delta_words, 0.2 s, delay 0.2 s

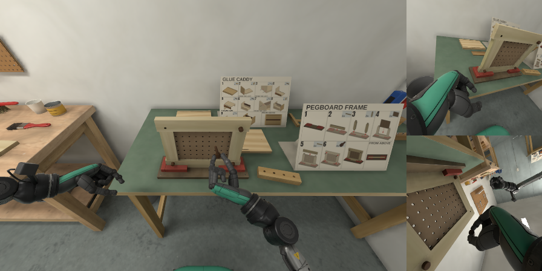R 46 334 277, -14 -40 91, -96 26 -3, 4, tips 15 33 124, 16 59 125, 7 45 62, -10 43 56, -22 42 51. L -276 418 234, 75 66 -11, -6 -9 -99, 13, tips 15 -27 124, 15 -67 126, 7 -43 74, -10 -40 66, -22 -39 60. Base. Head 0 39. Camera 557, 0 66 75, 100 0 0

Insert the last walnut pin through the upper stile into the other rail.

R left 31 up 7 away 6 tipnear 10 ccw 4 tipleft 15 close 4t502508498i501493498m500500500r500500500l500500500 L right 0t500500500i500500500m500500500r500500500l500500500 B500500500 E500500
